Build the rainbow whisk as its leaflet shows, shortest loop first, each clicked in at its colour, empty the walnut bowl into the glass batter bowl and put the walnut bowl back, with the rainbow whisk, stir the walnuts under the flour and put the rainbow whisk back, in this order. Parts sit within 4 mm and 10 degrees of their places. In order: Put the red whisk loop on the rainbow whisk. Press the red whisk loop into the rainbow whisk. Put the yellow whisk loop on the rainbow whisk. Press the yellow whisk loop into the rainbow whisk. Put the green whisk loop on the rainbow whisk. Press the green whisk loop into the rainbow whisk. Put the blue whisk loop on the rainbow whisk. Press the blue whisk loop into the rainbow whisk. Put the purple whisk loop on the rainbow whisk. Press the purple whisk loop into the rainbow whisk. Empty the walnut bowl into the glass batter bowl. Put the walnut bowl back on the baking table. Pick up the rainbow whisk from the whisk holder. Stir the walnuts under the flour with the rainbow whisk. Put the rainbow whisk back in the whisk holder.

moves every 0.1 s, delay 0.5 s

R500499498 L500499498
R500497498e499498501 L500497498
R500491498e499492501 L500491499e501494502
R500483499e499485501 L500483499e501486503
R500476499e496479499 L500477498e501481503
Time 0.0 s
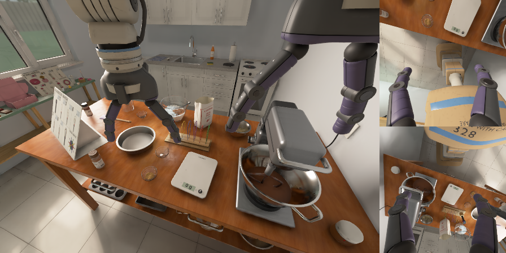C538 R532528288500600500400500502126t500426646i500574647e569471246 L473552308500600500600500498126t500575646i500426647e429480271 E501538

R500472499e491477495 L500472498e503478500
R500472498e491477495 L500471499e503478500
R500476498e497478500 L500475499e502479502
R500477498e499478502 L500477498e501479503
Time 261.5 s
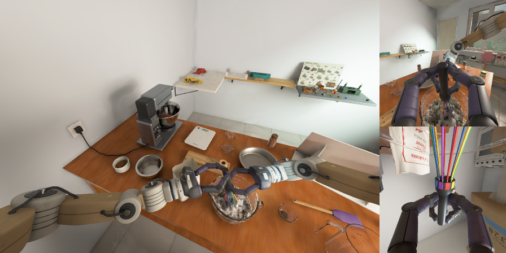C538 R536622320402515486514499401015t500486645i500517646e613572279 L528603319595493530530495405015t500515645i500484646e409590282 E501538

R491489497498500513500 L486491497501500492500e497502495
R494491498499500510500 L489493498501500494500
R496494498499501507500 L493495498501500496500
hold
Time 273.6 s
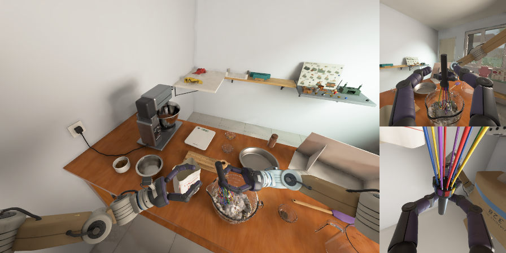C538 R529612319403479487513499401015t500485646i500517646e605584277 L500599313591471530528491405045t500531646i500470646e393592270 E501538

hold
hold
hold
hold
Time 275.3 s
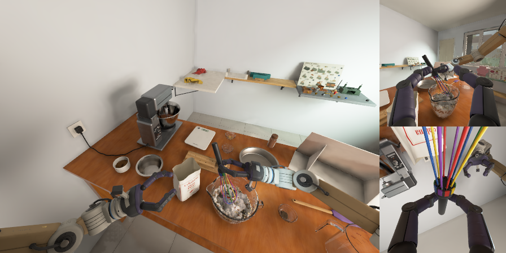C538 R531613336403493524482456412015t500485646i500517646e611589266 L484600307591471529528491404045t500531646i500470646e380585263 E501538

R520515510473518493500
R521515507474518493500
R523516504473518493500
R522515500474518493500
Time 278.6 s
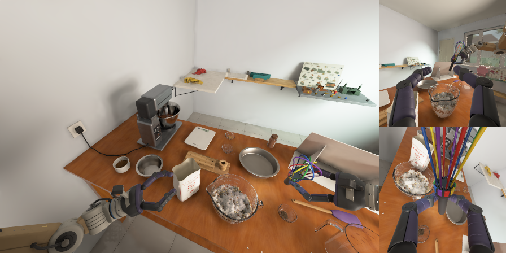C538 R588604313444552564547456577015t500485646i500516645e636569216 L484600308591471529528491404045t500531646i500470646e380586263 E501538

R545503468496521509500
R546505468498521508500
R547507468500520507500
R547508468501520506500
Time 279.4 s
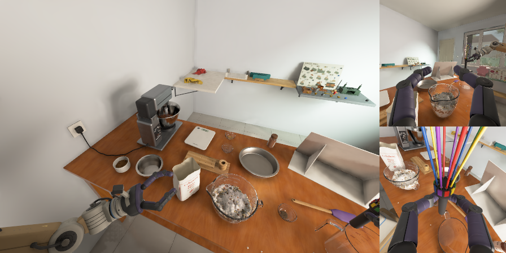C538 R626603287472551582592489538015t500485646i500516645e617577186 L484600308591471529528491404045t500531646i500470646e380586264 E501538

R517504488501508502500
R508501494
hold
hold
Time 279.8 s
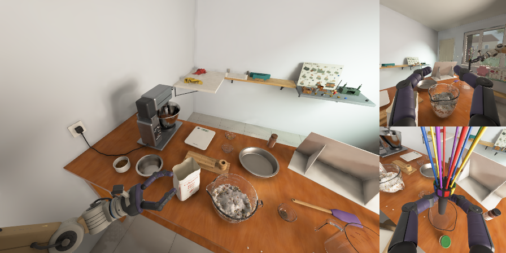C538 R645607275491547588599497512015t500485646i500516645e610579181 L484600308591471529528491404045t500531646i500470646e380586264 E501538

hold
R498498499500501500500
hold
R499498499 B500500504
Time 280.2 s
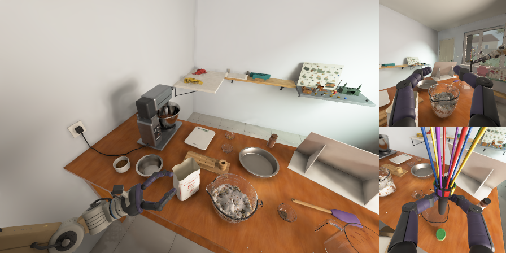C538 R652609271498546589600499503015t500485646i500516645e607581181 L484600308591471529528491404045t500531646i500470646e380586264 E501538

B500499512
B499499522
B499499532
B499498542
B498497551
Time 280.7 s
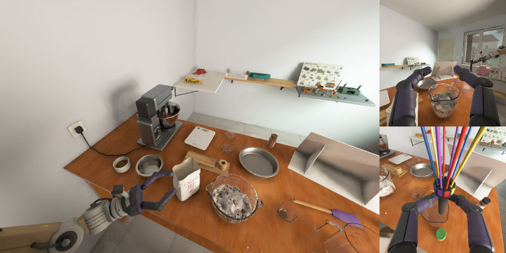C538 R652609271499546589600499502015t500485646i500516645e607582181 L484600308591471529528491404045t500531646i500470646e380586264 E501538

B498497558
B498497566
B498497571
B497496576
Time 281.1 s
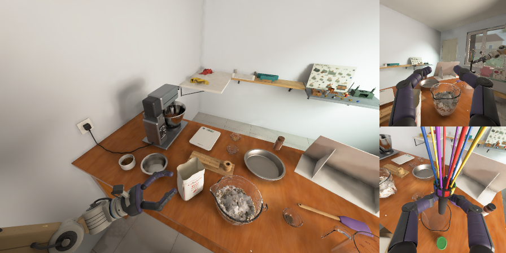C538 R652609271499546589600499502015t500485646i500516645e607582181 L484600308591471529528491404045t500531646i500470646e380586264 E501538

B497496582
B497496584
B498496584
B498496584
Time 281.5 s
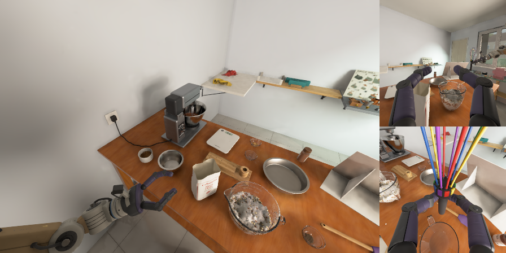C538 R652609271499546589600499502015t500485646i500516645e607582181 L484600308591471529528491404045t500531646i500470646e380586264 E501538

B497496583
B497496582
B498496577
B498496573
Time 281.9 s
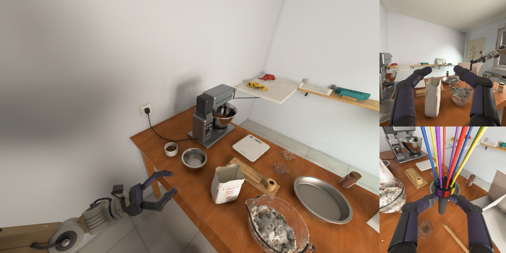C538 R652609271499546589600499502015t500485646i500516645e607582181 L484600308591471529528491404045t500531646i500470646e380586264 E501538

B498497568
B498497562
B498498552
B498498546
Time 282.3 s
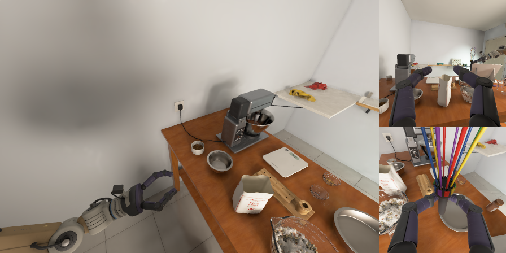C538 R652609271499546589600499502015t500485646i500516645e607582181 L484600308591471529528491404045t500531646i500470646e380586264 E501538

B499498536
B499498527
B499499516
hold
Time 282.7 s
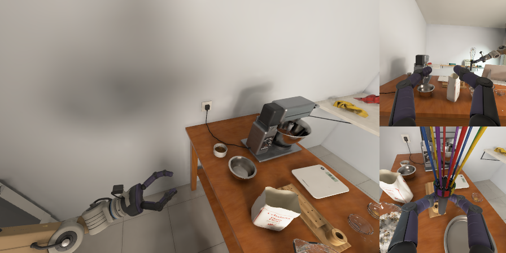C538 R652609271499546589600499502015t500485646i500516645e607582181 L484600308591471529528491404045t500531646i500470646e380586264 E501538

hold
hold
hold
E492500
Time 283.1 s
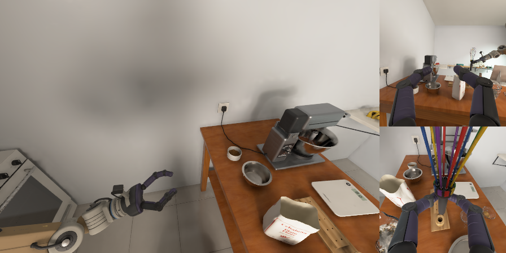C538 R652609271499546589600499502015t500485646i500516645e607582181 L484600308591471529528491404045t500531646i500470646e380586264 E501538

E471502
E440504
E407506
E378507
E356508
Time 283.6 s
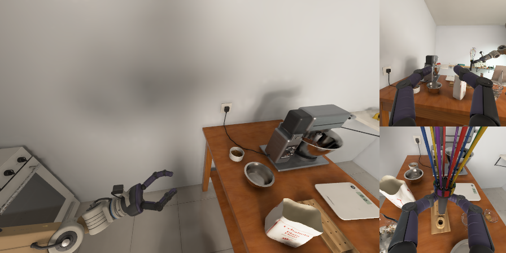C538 R652609271499546589600499502015t500485646i500516645e607582181 L484600308591471529528491404045t500531646i500470646e380586264 E501538

E345508
E347509
E359508
E380507
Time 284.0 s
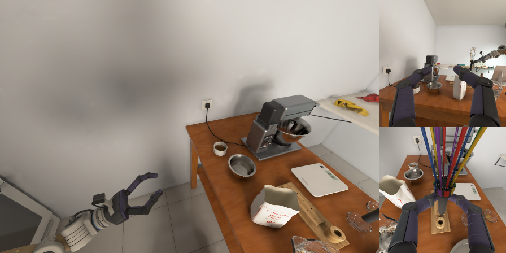C539 R641609300482546587598499521015t500485646i500516645e614581202 L469600304584471546546491412045t500531646i500470646e375585240 E490539

E409505
E445503
hold
hold
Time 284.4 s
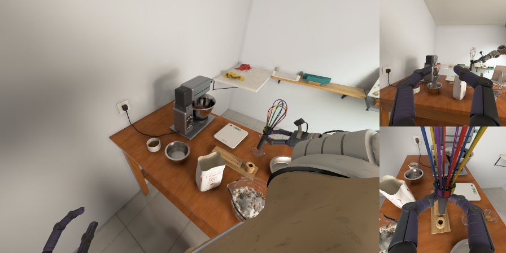C541 R574608369435546560567499574015t500485646i500516645e608581274 L431599273541471586589491455045t500531646i500470646e392585166 E455541

hold
hold
hold
hold
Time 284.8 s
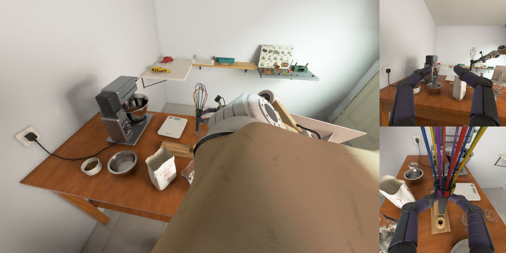C542 R507607387415546527530499595015t500485646i500516645e579580316 L419599240501471596600491497045t500531646i500470646e428584127 E430542

R501506498
R500515498
R500526498
R500534499
R501536498
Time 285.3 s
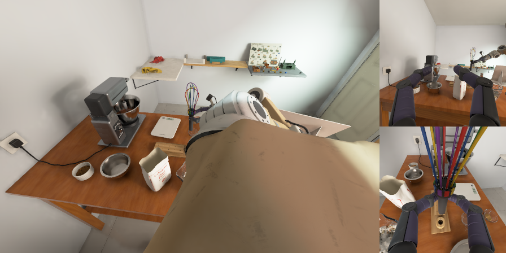C542 R502607388414546524527499596015t500485646i500516645e576580319 L419599237498471596600491500045t500531646i500470646e432584124 E428542

R501535498501500500500
R501532498
R501529499
R501523499
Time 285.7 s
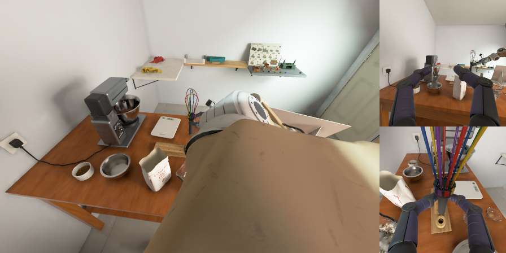C542 R502616388414546524526499596015t500485646i500516645e574582318 L419599237498471596600491500045t500531646i500470646e432584125 E428542

R501517499500500499500
R500508498
R500501498
hold
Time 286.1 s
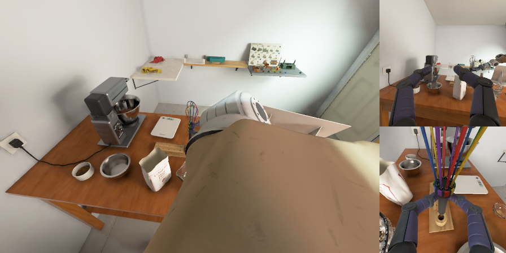C542 R502631387414545524526498597015t500485646i500516645e571586318 L419599237498471596600491500045t500531646i500470646e432584124 E428542

hold
hold
hold
R499498499
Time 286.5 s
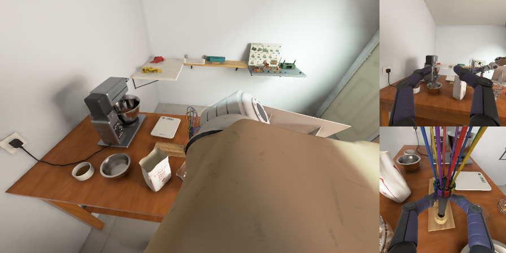C542 R502638387414546524526498597015t500485646i500516645e569588319 L419599237498471596600491500045t500531646i500470646e432584124 E428542

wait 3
R501502499
R501505500499500499500
R500506500
R500506499
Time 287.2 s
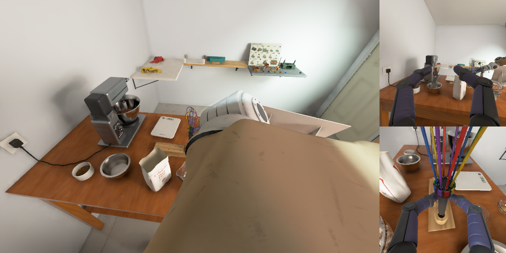C542 R501637387414546524526498597015t500485646i500516645e569588319 L419599237498471596600491500045t500531646i500470646e432584124 E428542

hold
hold
hold
R501500498
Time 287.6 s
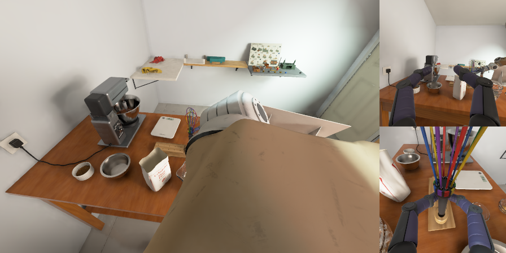C542 R501639388415547523526499597015t500485646i500516645e569588320 L419599237498471596600491500045t500531646i500470646e432584125 E428542

R501502498
R501502498
R501502499
R500503499
R500504499
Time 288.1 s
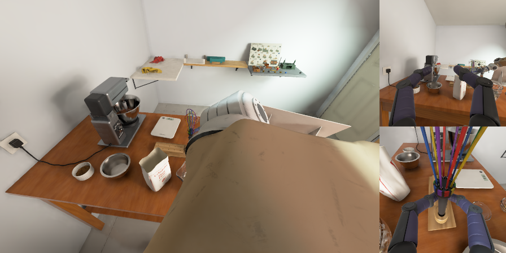C542 R501641388415547523526499597015t500485646i500516645e568588320 L419599237498471596600491500045t500531646i500470646e432584124 E428542

hold
R501500499500500499500
hold
hold
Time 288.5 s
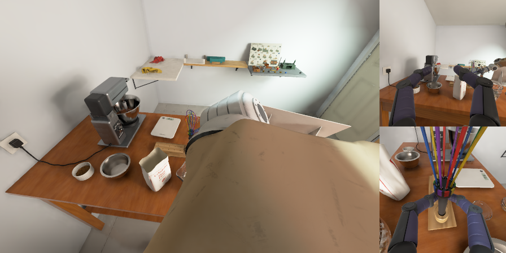C542 R502642387415547523526499597015t500485646i500516645e568589320 L419599237498471596600491500045t500531646i500470646e432584124 E428542

hold
R500504498
R500510498
R501513499501500501500
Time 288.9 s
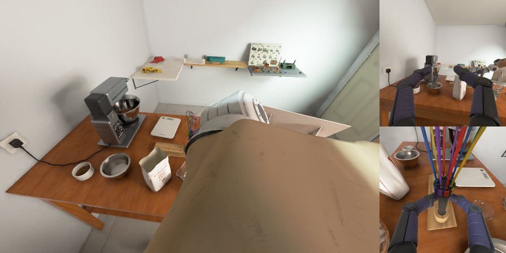C542 R501644387415547523526499597015t500485646i500516645e567589321 L419599237498471596600491500045t500531646i500470646e432584124 E428542

R501514499
R500513499
R500511499
R501506498
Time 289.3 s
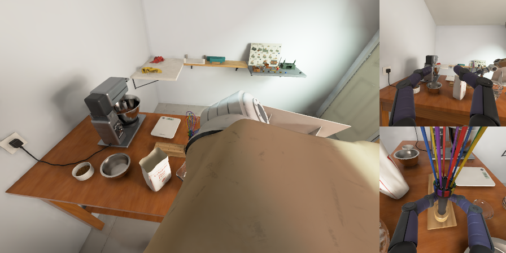C542 R501645387415548523526499597015t500485646i500516645e567589321 L419599237498471596600491500045t500531646i500470646e432584125 E428542

hold
hold
hold
Rt500515494i500476489
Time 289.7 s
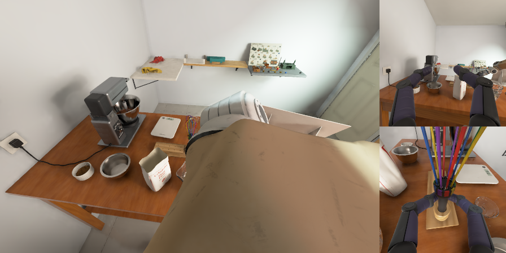C542 R501651387415546524526498597015t500485646i500516645e565590323 L419599237498471596600491500045t500531646i500470646e432584124 E428542

Rt500499500i500499500
Rt500498500i500502500
Rt500497499i500504500
Rt500489499i500510500
Rt500482499i500517500
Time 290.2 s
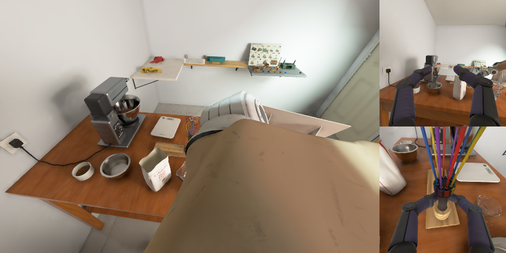C542 R501653387415547524526498597015t500485646i500516645e564591324 L419599237498471596600491500045t500531646i500470646e432584124 E428542

R501499499t500487500i500512500
Ri500506500
hold
hold
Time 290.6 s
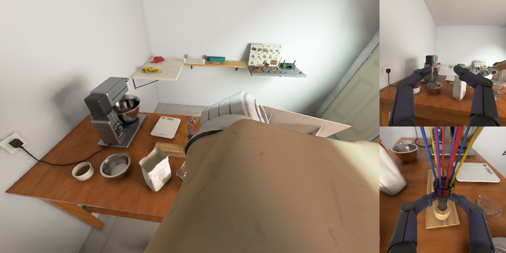C542 R501653387415547524526498597021t500482646i500519646e564591324 L419599237498471596600491500045t500531646i500470646e432584124 E428542

R505496497
R513492495
R522485493
R528478492
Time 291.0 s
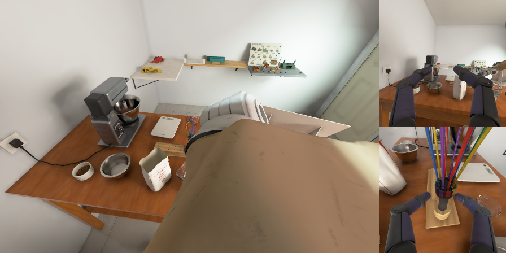C542 R502653387415547524526498597050t500466645i500533646e564591324 L419599237498471596600491500045t500531646i500470646e432584125 E428542

R530470491
R529461490
R526455491
R524454492
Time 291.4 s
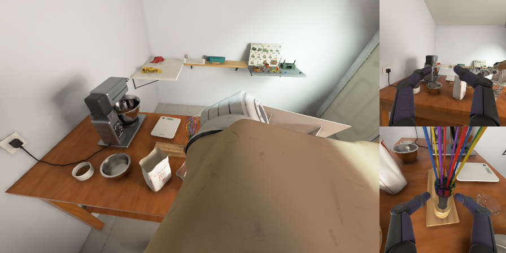C542 R504652387415547524526498597050t500466645i500533646e566590323 L419599237498471596600491500045t500531646i500470646e432584124 E428542

R520460494
R514470495
R508481497
R503491498
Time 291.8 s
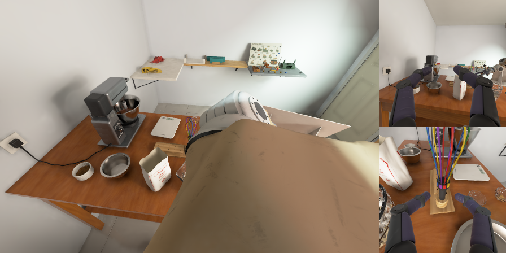C542 R515641384415547524526498597050t500466645i500533646e574583317 L419599237498471596600491500045t500531646i500470646e432584125 E428542

R501497499
hold
hold
hold
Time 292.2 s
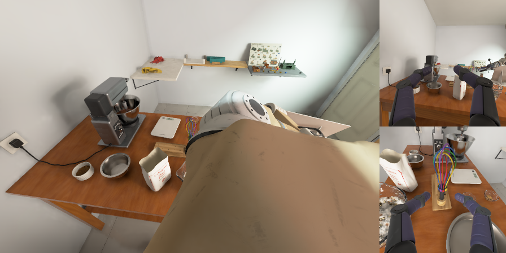C542 R524625381415547524526498597050t500466645i500533646e580576312 L419599237498471596600491500045t500531646i500470646e432584125 E428542

hold
hold
R499499499
hold
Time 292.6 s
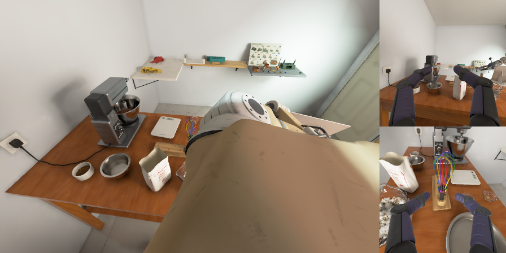C542 R525623381415547524526498597050t500466645i500533646e581575312 L419599237498471596600491500045t500531646i500470646e432584125 E428542

R500499499
hold
hold
hold
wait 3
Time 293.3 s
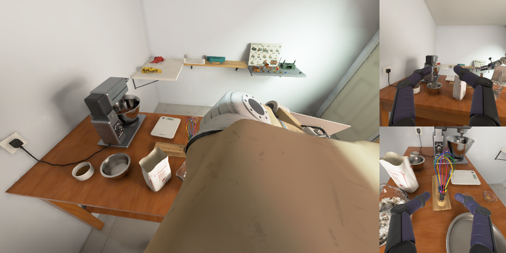C542 R524623381415547524526498597050t500466645i500533646e581575312 L419599237498471596600491500045t500531646i500470646e432584125 E428542

hold
hold
hold
hold
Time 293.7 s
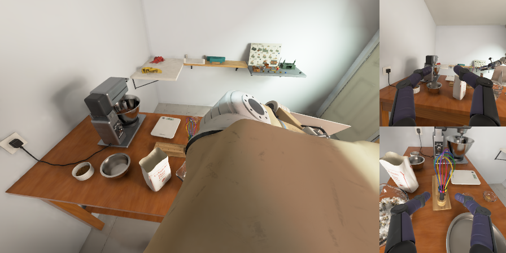C542 R524623381415547524526498597050t500466645i500533646e581575312 L419599237498471596600491500045t500531646i500470646e432584125 E428542

hold
hold
hold
hold
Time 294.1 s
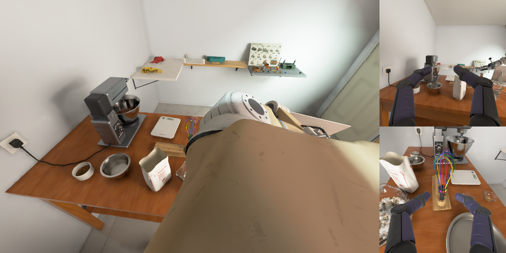C542 R524623381415547524526498597050t500466645i500533646e581575312 L419599237498471596600491500045t500531646i500470646e432584125 E428542

done
